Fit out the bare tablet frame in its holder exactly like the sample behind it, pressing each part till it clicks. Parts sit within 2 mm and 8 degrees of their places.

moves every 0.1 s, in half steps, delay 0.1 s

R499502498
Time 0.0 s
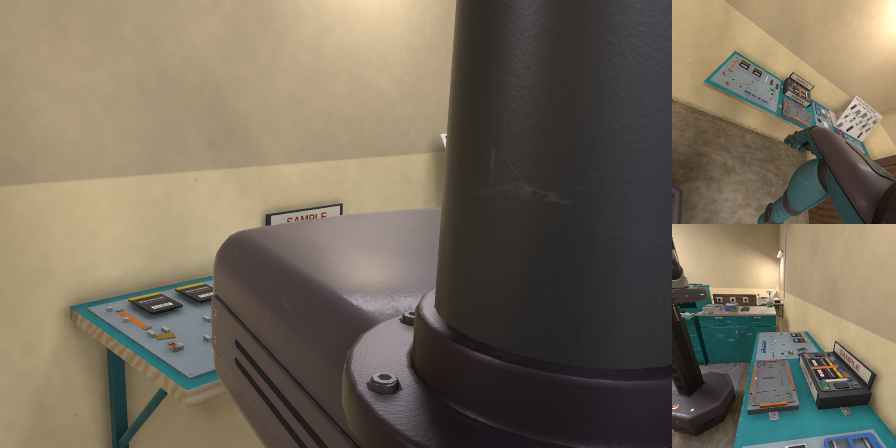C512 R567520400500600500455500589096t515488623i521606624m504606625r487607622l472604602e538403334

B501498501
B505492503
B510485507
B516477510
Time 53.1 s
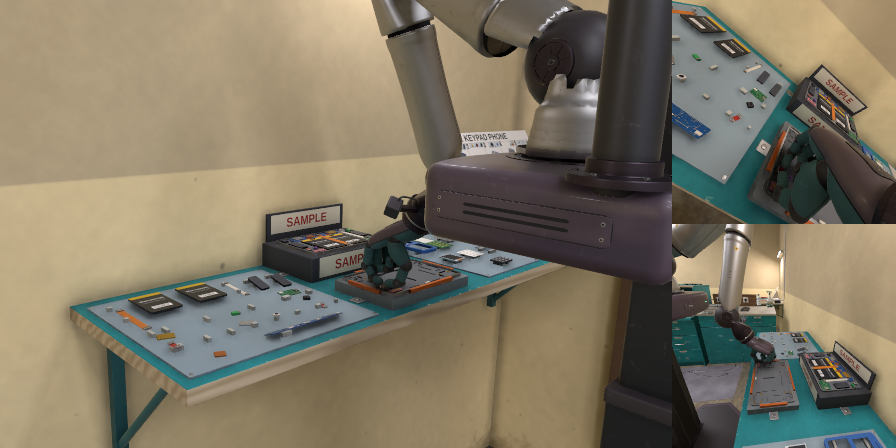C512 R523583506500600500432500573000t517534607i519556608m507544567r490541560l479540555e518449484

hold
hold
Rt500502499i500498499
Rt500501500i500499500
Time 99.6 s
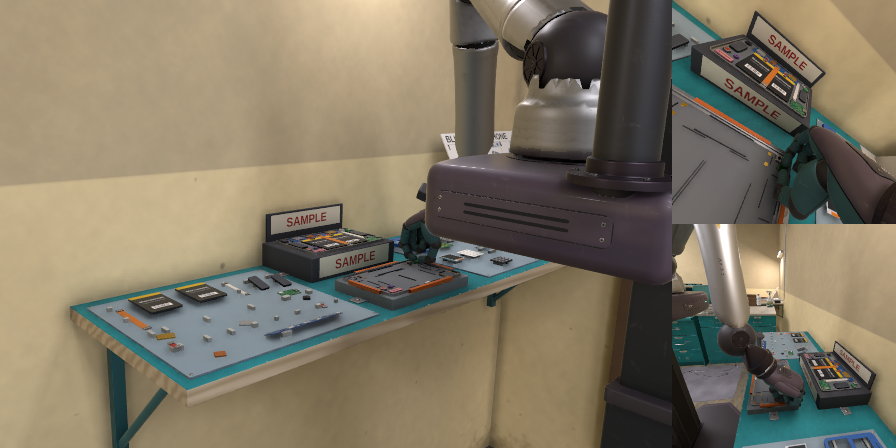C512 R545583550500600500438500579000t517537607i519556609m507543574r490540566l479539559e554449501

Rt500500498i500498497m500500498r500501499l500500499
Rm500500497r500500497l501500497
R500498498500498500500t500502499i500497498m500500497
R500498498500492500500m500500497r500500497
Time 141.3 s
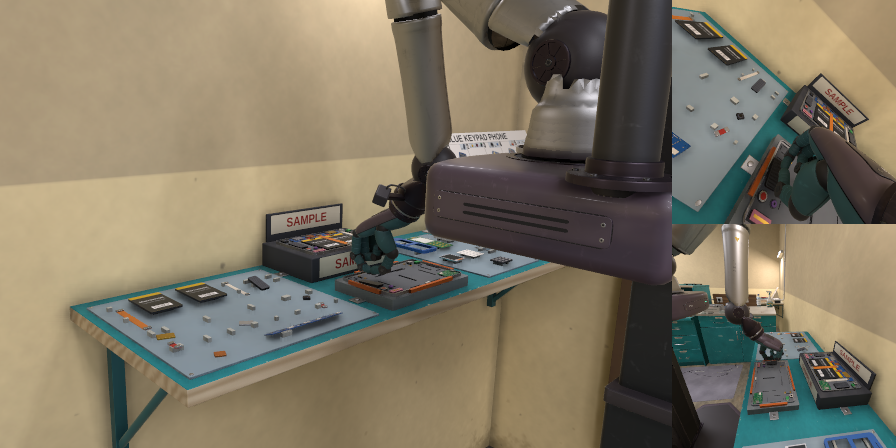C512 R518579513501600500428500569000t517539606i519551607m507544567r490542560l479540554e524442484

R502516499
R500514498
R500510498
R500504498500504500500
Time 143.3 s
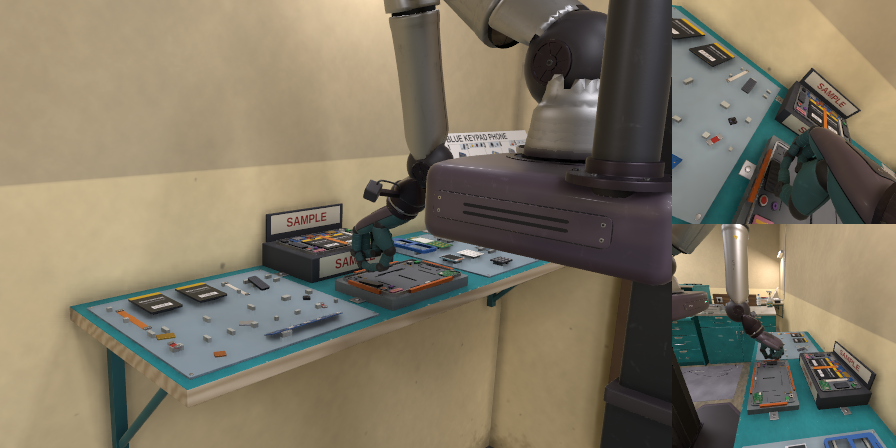C512 R518578513500600499436500577000t517540606i520550607m507544565r490542557l478541552e523440482

R503512495m500500502l500499501
R506516493i500499499r500499502l501499502
R505516497m499500502
R505516497t501502499
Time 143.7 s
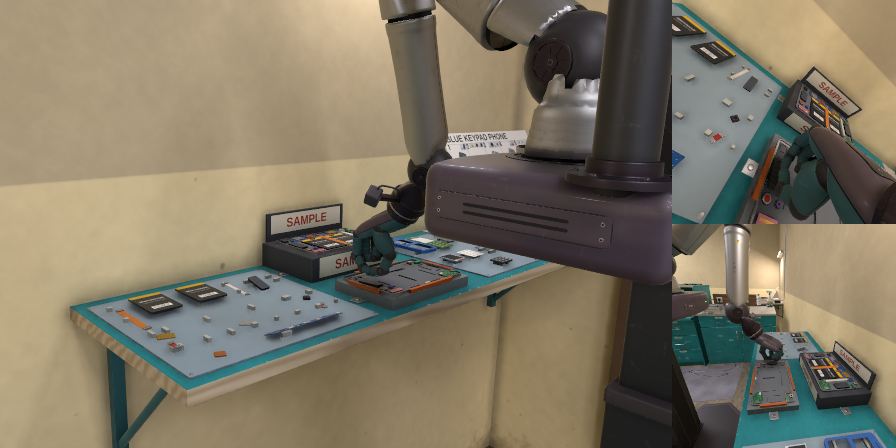C512 R518580512500600500436500577000t517539606i519551607m507544567r490541559l479540554e521443483

R502516499r500500501l500500501
R502514499m500500501
R502510500
R502506500500504500500
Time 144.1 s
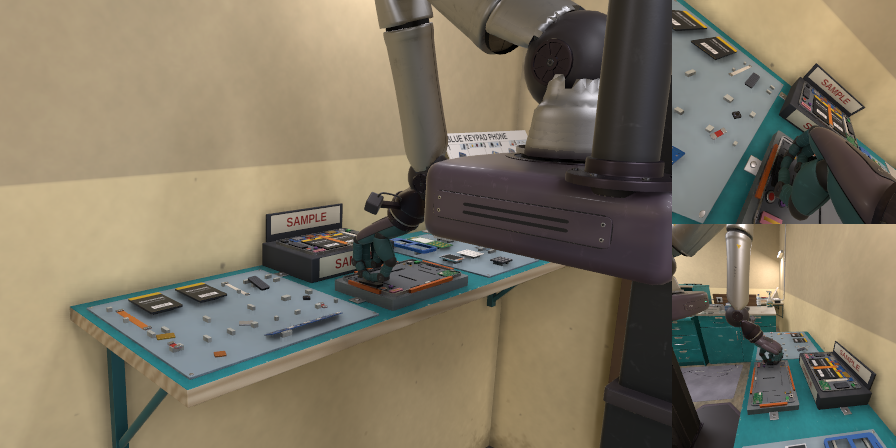C512 R518583512500600500436500577000t517539606i519551607m506544568r490541560l478540555e520446484

R500502500500506500500t500501499
R500502500500512498500t501503498i501497499r500500499
R498500501500516500500m500500498r500500498l500500499
R498500501500516500500r500501498l500501498
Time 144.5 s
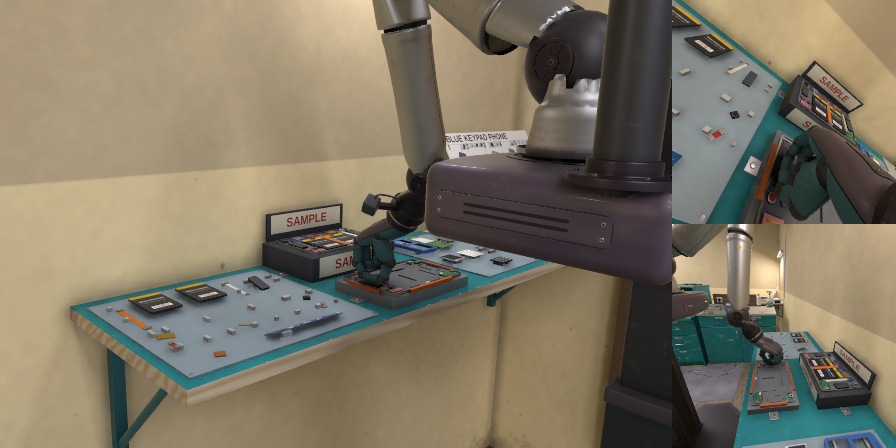C512 R518583513500600500441500580000t518539605i520550607m506544567r490541560l478540555e519446483

R498500501500512500500t500504499i500497499r500501498
Rm500500498
Rl501500499
R502494499
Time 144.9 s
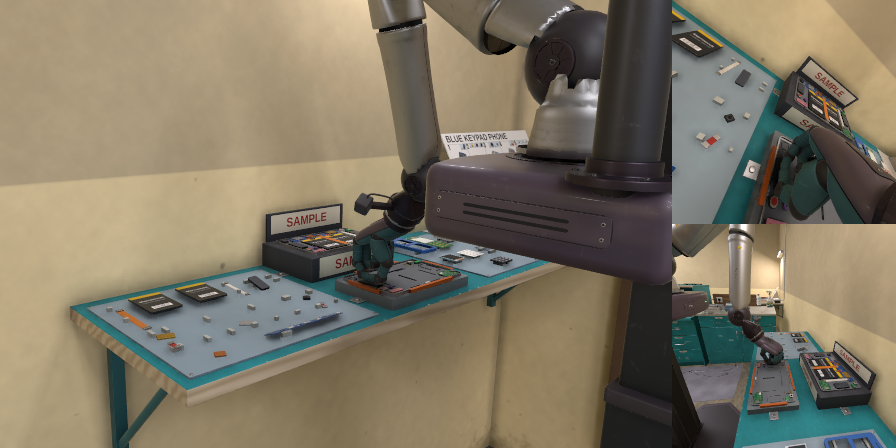C512 R518583513500600500445500584000t517540606i520550607m506544565r490542558l478541553e517446482

R502486499r500500499
R502474499
R502466499t501504498
R502472500
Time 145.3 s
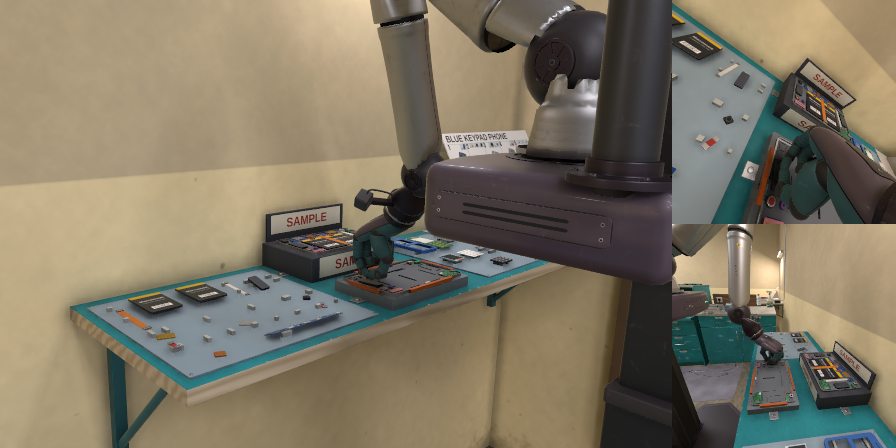C512 R518580513500600500445500583000t517540606i519550607m506544564r490542557l479541552e518444481

hold
hold
hold
R500506498t500502499i500498499
R499512496m500500502r500500501l500500501
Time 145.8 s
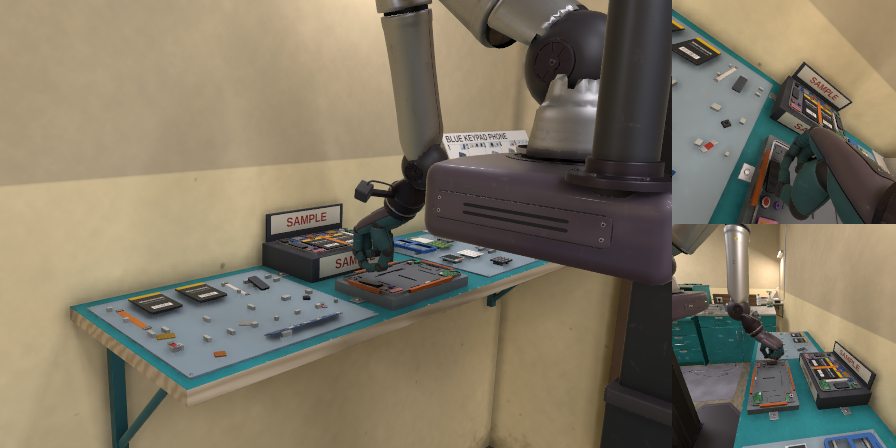C512 R518578513500600500445500584000t517540606i519550607m506544564r490542557l479541552e520441480

R498518493t501502499i501499499r500499502l500499502
R497518495t501502499m500500503
R499516496r500499502
R500516498i500499499
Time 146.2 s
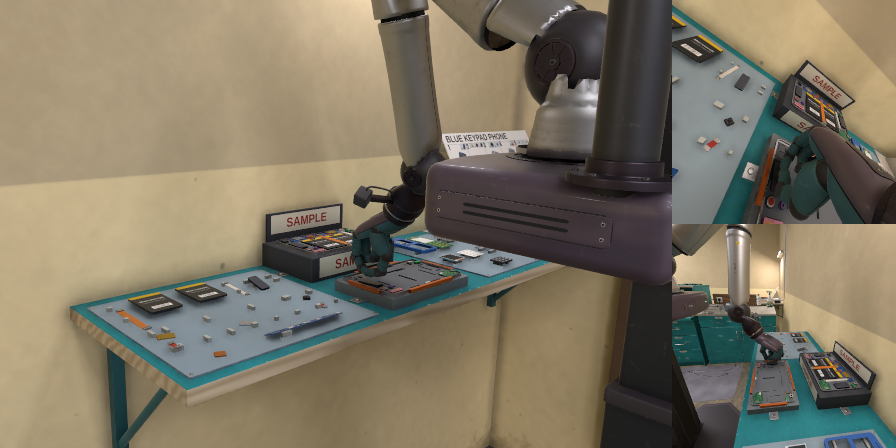C512 R517580512500600500445500583000t517539606i520551607m506544567r490541559l478540554e518444481

R502514499
R502510500l500500501
R504504501
R506502501i500498499
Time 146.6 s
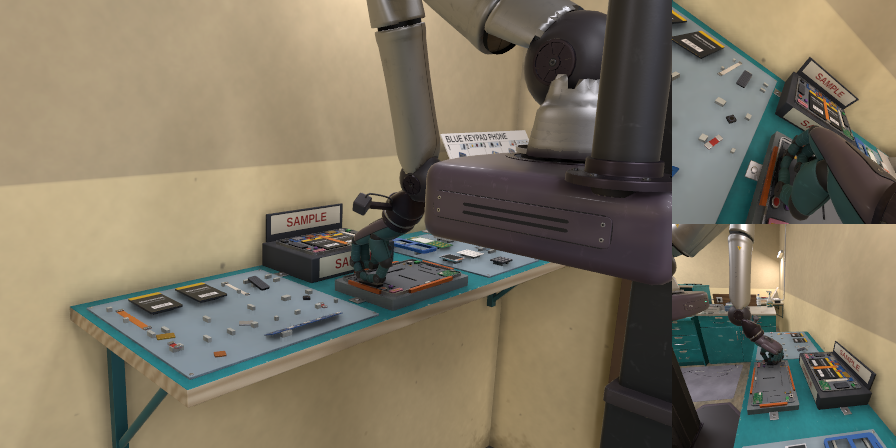C512 R517583512500600500445500583000t517539606i520551607m506544568r490541560l478540554e517446482

R508502502t500503499i500497499m500500499r500501499l501501499
R507502504t500504499i500496499m500500498r500501498l501501498
hold
R504500501m500500498
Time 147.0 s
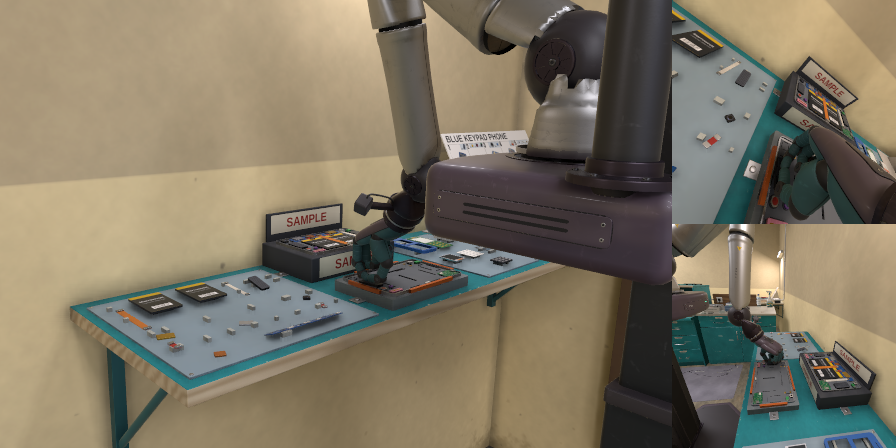C512 R518583513500600500445500583000t517540606i519550607m506544566r490542559l479541553e518446482

R504494499t501504498r499501499l500500499
R502486499
R502474499
R502466499
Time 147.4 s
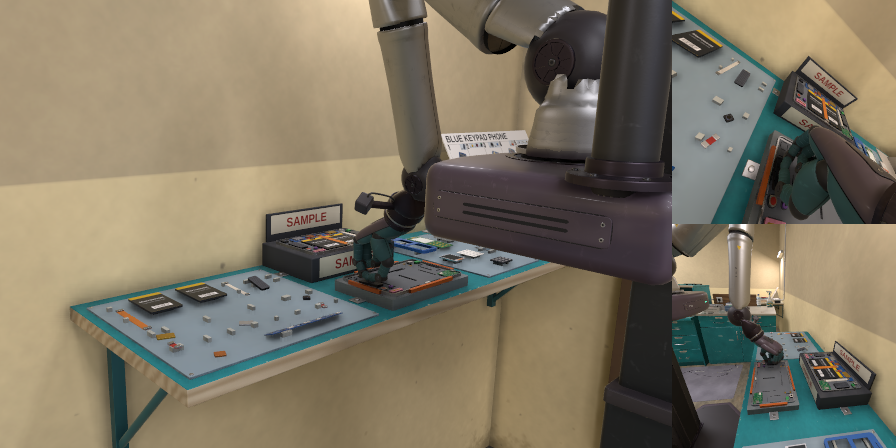C512 R518582513500600500445500583000t517540606i519550608m506544565r490543558l479541552e518445482

R502472499
hold
hold
hold
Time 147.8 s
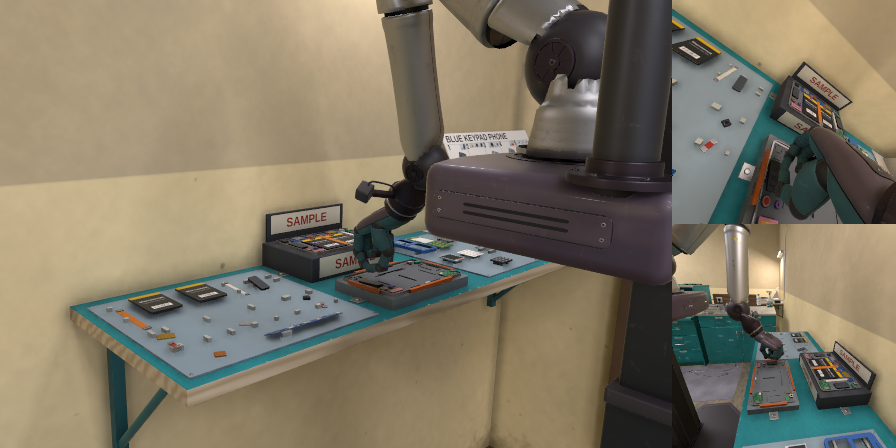C512 R518578513500600500445500584000t517540606i519550608m506544565r490543558l478541552e520441480

R501506496t501502499i501498499
R501512494m500500501r500499501l500500501
R500518492i501499499m500500502
R500518492i500499499r500499502l501499502
R499518494m500500502
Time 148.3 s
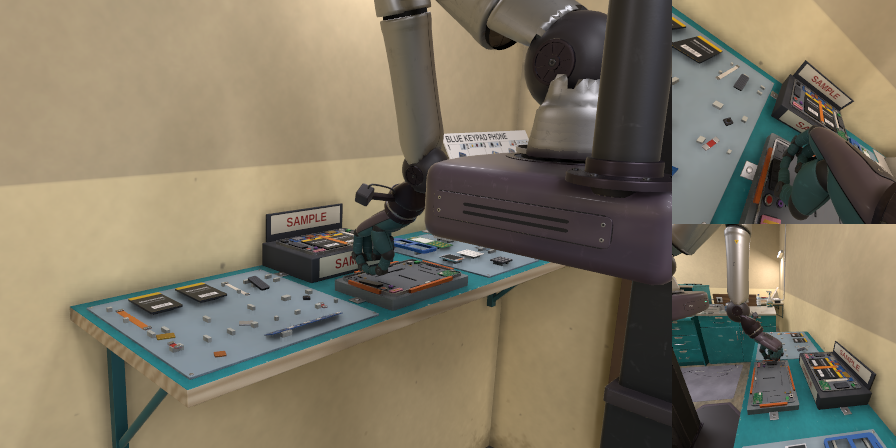C512 R518580512500600500445500583000t517539606i520551608m506544566r490542559l478541553e518443481

R501516496
R500514498t500502499
R502510500
hold
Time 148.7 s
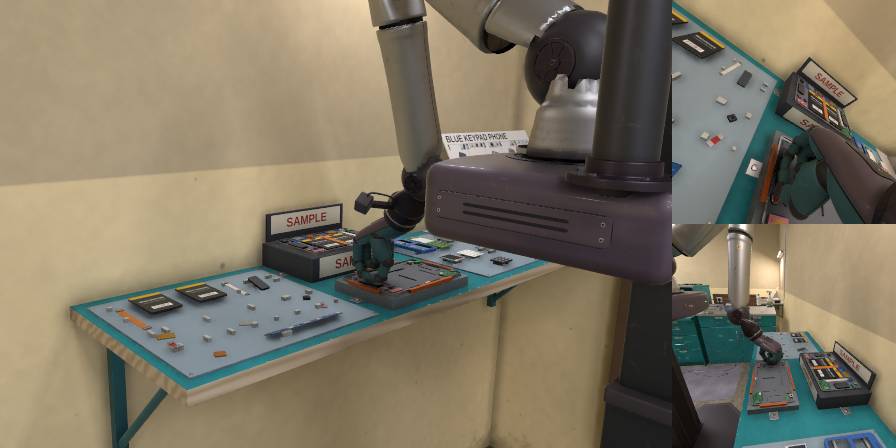C512 R518582512500600500445500583000t517539606i520551607m506544567r490541560l479540554e517446482

R503502503t501503498i500498499
R503502505i500497499m500500499r500500499l500501499
R502502507t501504498m500500498r500501498
R503502505l500501498
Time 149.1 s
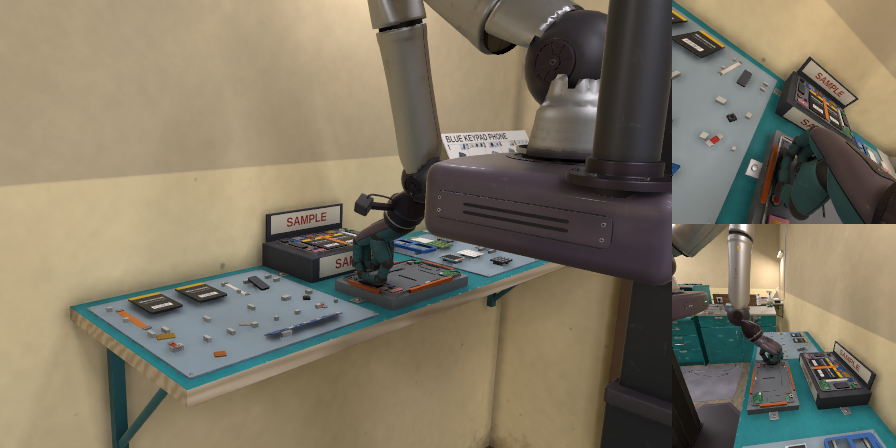C512 R518583512500600500445500583000t517540606i520550607m506544567r490542560l479540554e518446482

R503502503m500500498
Rr500500499
R504500501
R504494501
R504486501
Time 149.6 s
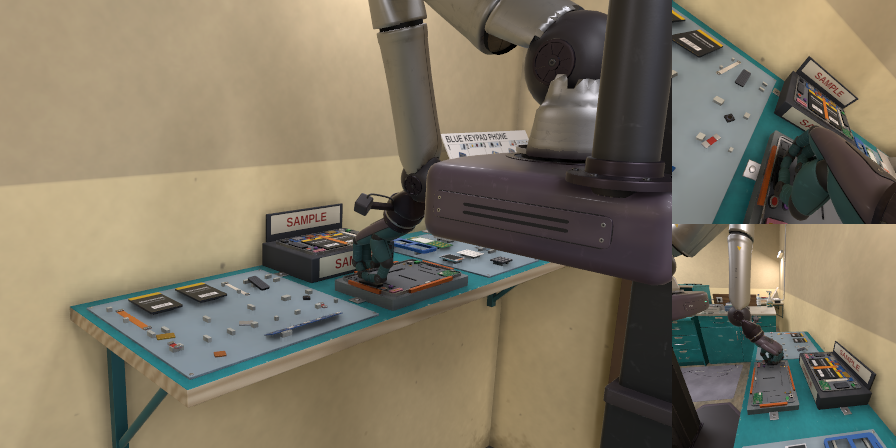C512 R518583513500600500445500583000t517540606i519550607m507544565r490542558l478541552e518446482

R502474499
R502468499i501497498
R502472499
hold
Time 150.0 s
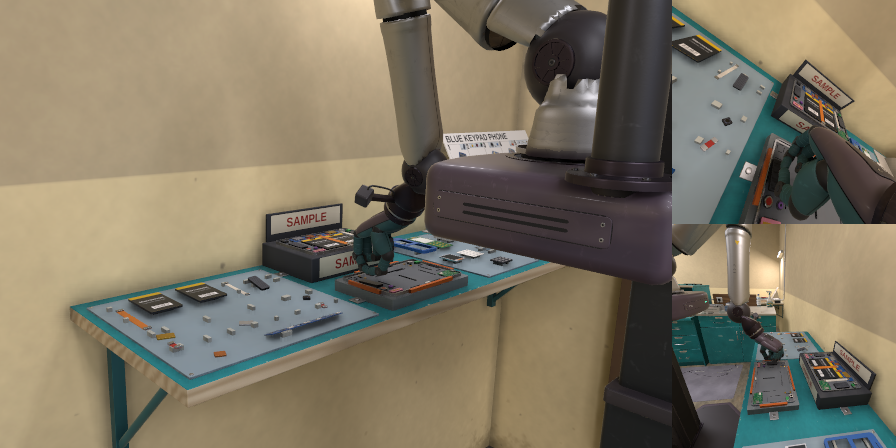C512 R518578513500600500445500583000t517540606i520550607m506544565r490542558l478541552e520441480

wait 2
Rt501502499i500498499
Rm500500501r500500501l500500501
R500504498i500499499m500500502r500500502
R499510496t500502499r500499502l501499502e489512501
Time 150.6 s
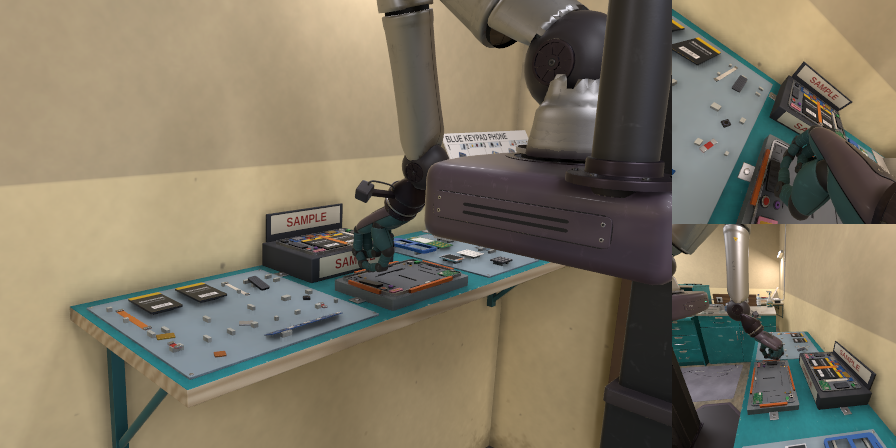C512 R518578513500600500445500584000t518539606i520551607m506544566r490542559l478541553e520441480

R497516495500500502500i500499499m500500502e487518503
R497516495e486520505
R499516496
R501516496m500500501
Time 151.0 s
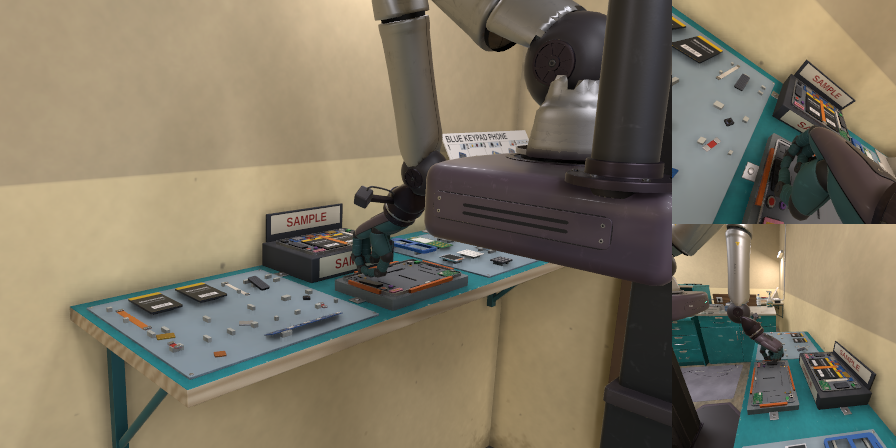C512 R517580512500600500445500584000t517540606i520551607m506544567r490541560l479540554e518444481

R500516498
R500512500
R502508500
R504504501r500500501
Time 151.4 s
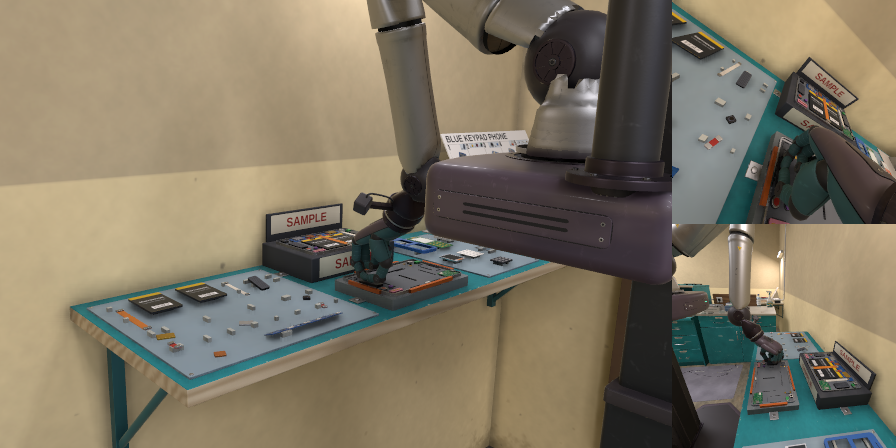C512 R517583512499600500445500584000t517540606i520551607m506544568r490541560l479540554e517446482

R506502501t501503498i501497499m500500499r500501500
R507502504m500500498r500501499l500501499
Ri500497499r500501498
Rt501504499i500497499m500500498r500500498l500501498
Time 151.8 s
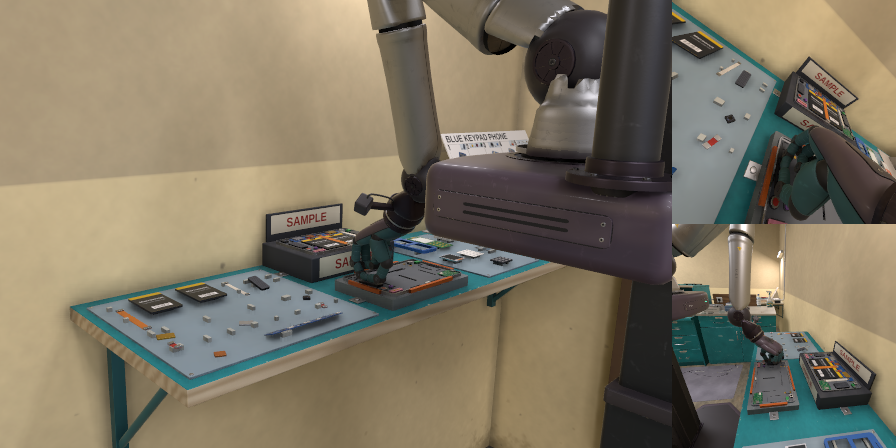C512 R518583513499600500445500583000t517540605i520550606m506544566r490542559l478541554e518446482

R504498499r500500498
R504490499
R502480499m500501499
R502468500
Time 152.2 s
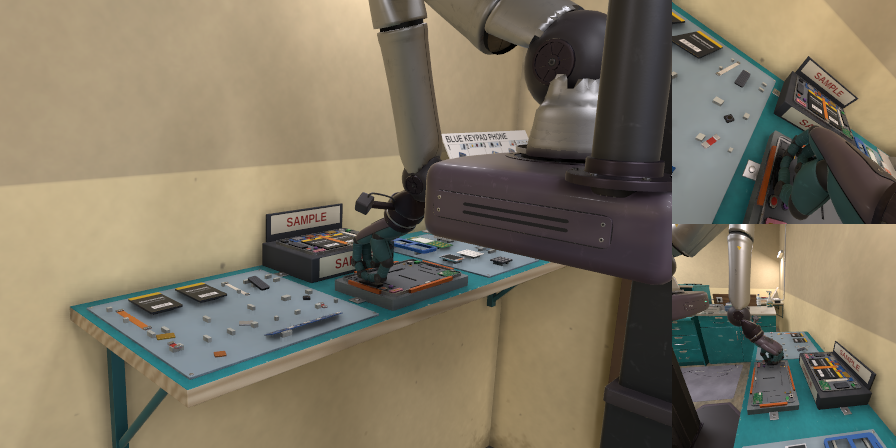C512 R518582513499600500445500583000t518540606i520551607m507544565r490542558l478541552e518445482

R502468499
hold
hold
hold
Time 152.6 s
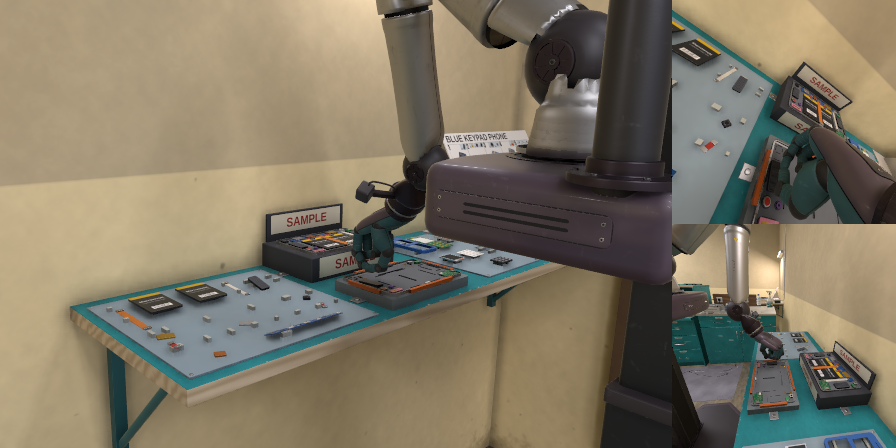C512 R518578513499600500445500584000t518540606i520551607m506545565r490542558l478541552e520441480

hold
R502500500500498500500t500501499i500499499m500499501
R502500500500496500500t499491502i499511501m500499504r500499502l500500502
R502500499500492500500t497480503i498524502m500500506r500498506l501498505
R502502499500490500500t498476502i496526501m500500506r500499505l500499504
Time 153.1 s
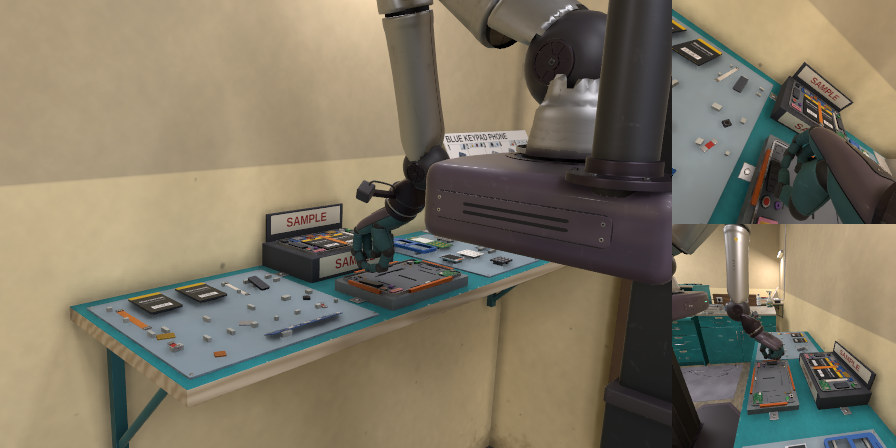C512 R518578513500600500443500582005t517532608i519561608m507544568r490541560l478541554e520441481

R502504499500488500500t499485499m500500506
R502504499500488500500t500492499r500500502l500500502
R502504499500486500500r500500502
R502504499500486500500t500498500r500500502
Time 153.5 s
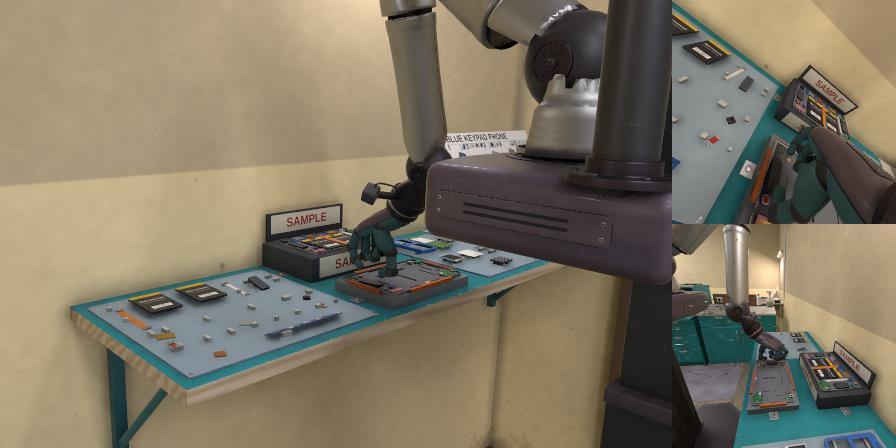C512 R518579513500600500437500578030t515516608i516578608m506544574r490540564l478540558e522442482

R502506499500486500500r500500502l500500501
R502506499500486500500l500500501
R502506499500484500500
R502504499500484500500
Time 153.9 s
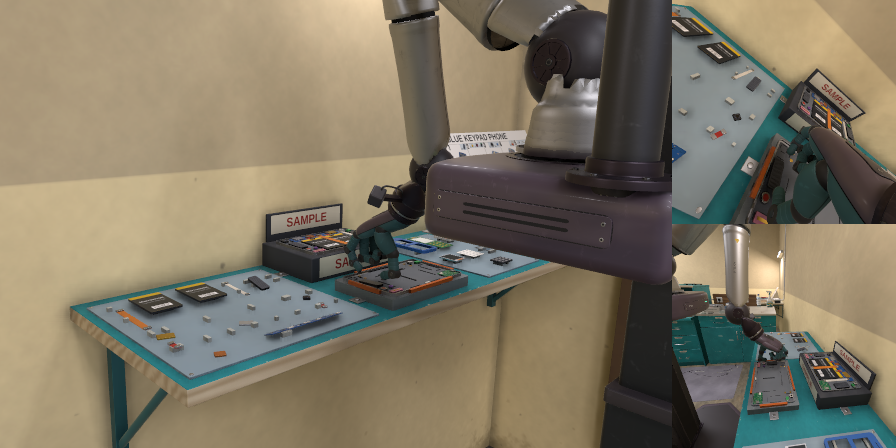C512 R518580513500600500431500572031t516515607i516579608m506544574r490540566l478540559e523443484

R502504499500486500500l501499501
R500504498500488500500
hold
R502502499500494500500
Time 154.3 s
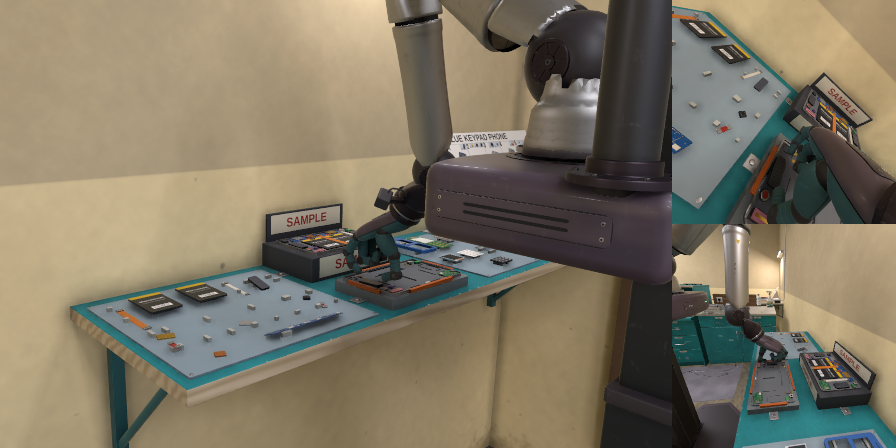C512 R518581513500600500426500567031t516515607i516579608m506544574r490540566l479539560e524444486

R502506499
R502510499
R502512499
R500510498
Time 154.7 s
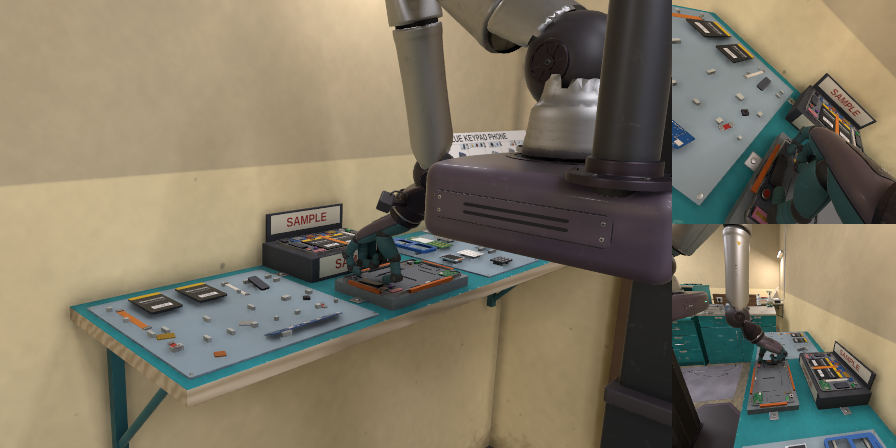C512 R518582513500600500425500566031t516515607i516579608m506544574r490540566l479539560e524445487

hold
hold
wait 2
Rt501505499i501495499
hold
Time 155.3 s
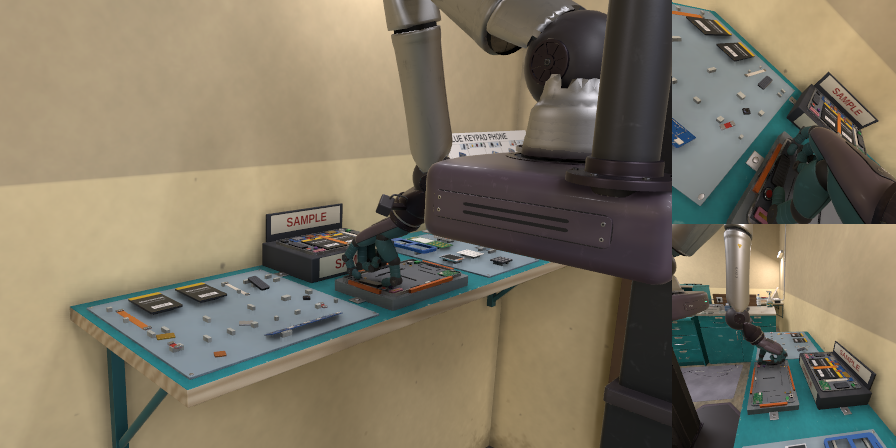C512 R518583512500600500425500566031t516515607i516578608m506544574r490540566l479539560e524446487

hold
Rt500504500i500495500
Rt500503500i500495500
Rt500499500i500499500
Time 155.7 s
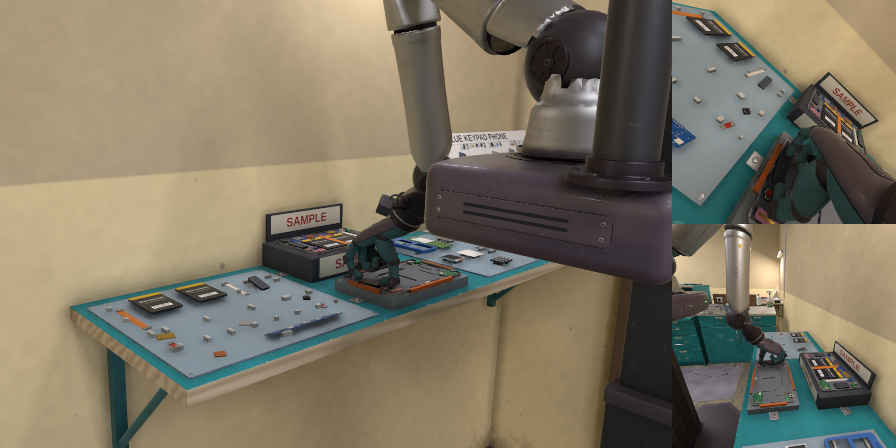C512 R518583512500600500425500566024t516520607i517574607m506544574r490540566l479539560e524446487

Rt500502499i500497499m500500498r500500498l500501498
Rm500500497r500500497l500500497
R502500500500504500500t500504499m500500497
R500500500500510502500m500500497r500500497l500500497
R498500500500514502500m500500497r500500497
